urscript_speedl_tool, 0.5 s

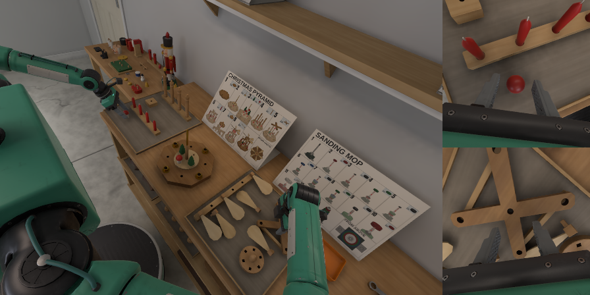R 317 716 288, 0 100 1, -6 1 -100, 52. L -388 731 823, 49 87 9, 20 -1 -98, 52. Base. Camera 773, 11 74 66, 99 -14 0

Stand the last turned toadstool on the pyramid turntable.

speedl(in_tool([0.000, 0.000, 0.000, 0.00, 0.00, 0.00]), a=5) # right
rq_move(134) # right
speedl(in_tool([0.000, -0.001, 0.000, 0.01, 0.02, 0.01]), a=5) # left
rq_move(255) # left
set_base([0.000, 0.000, 0.000])
